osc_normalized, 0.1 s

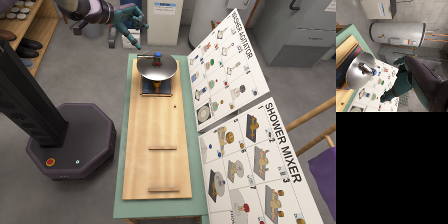R 479 14 235, 75 -16 -64, 21 98 0, 72, tips 15 -12 123, 16 106 123, 7 44 74, -10 40 66, -21 39 60. Base. Camera 506 -571 668, 10 53 -84, 100 -4 9

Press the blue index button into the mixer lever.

done
